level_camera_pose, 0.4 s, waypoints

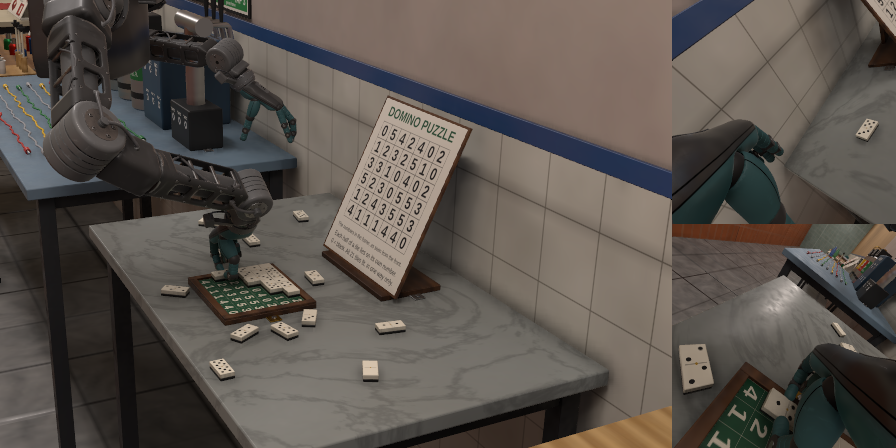R -206 741 1745, 3 100 -2, -47 4 88, 11, tips 18 28 107, 18 64 108, 6 45 63, -10 43 56. L -160 600 2306, 0 100 0, -100 0 6, 96, tips 15 12 123, 21 -106 124, 4 -106 125, -13 -107 122. Camera 755, 1 34 94, 100 -2 0
R449685686503600498453504588011t500500500i500500500m500500500r500500500 L460650826500600500400500506096t500500500i500500500m500500500r500500500

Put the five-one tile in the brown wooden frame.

R449685687503600498453503588011t500499500i500501500 L460650827
